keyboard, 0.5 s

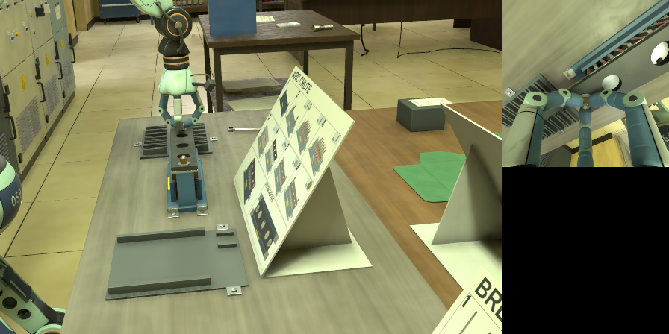R -181 425 1328, 0 100 0, -85 0 -53, 8, tips 0 -12 132, 10 7 132, -10 6 132. Base. Camera 530, -1 37 93, 100 3 0

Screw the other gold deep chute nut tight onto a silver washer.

> a1 q15 z10 thumb 0 -12 4 index 16 9 8 middle -14 8 7
